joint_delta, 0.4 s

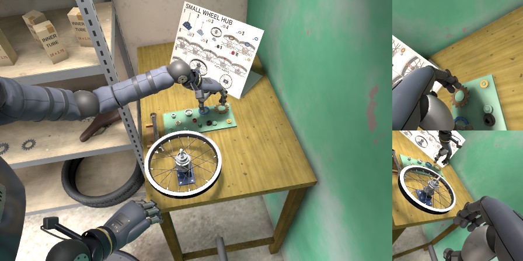R joints 22 28 -61 139 9 -76 32, 348 22 202, 19 17 -97, 70 67 26, 45, tips 15 17 124, 21 77 125, 4 77 125, -12 77 122, -27 80 109. L joints 26 33 -3 71 25 -61 10, 618 476 88, 1 0 -100, -96 -29 -1, 65, tips 15 -7 124, 24 -86 125, 7 -87 125, -10 -40 66, -21 -39 59. Torso joints 778. Base. Camera 475 -289 897, 6 63 -77, 98 -17 -6

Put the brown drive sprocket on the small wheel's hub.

R500500500500500500500501t500500500i500501500m500500500r500500500 L574481489335482586477501t501501500i500500500m500500500r500500500l500500499 B500500500
